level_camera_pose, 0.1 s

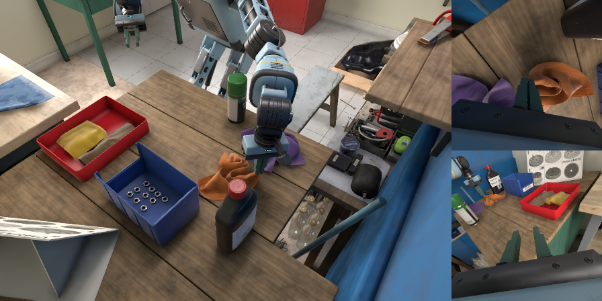R -363 595 1072, 16 34 -93, -99 0 -17, 25. L 88 679 523, -8 100 -2, -98 -9 -20, 2. Base. Camera 750, -1 75 66, 100 1 0
R409649518516534407401500483025 L522670381492600498402491480002 B500500500

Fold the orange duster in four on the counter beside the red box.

R409649518516533407401501483025 L522670381493600498402492480001
